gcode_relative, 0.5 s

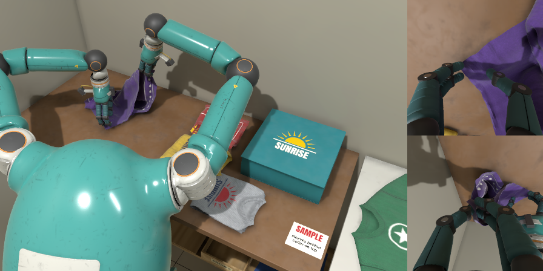R 579 10 189, 35 27 -90, -90 36 -24, 0, tips 0 -5 147, 12 7 148, -12 5 147. L 479 154 33, -2 0 -100, 99 10 -2, 40, tips 0 29 146, 12 -28 147, -12 -28 147. Base. Camera -488 -357 897, 73 12 -68, 16 -99 0

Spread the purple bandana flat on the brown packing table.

T1 G91 G1 X0.0 Y0.0 Z0.0 A0.0 B0.0 C0.0 S0.5
T2 G91 G1 X-3.3 Y-0.9 Z-12.0 A-0.1 B0.7 C0.4 S40.4
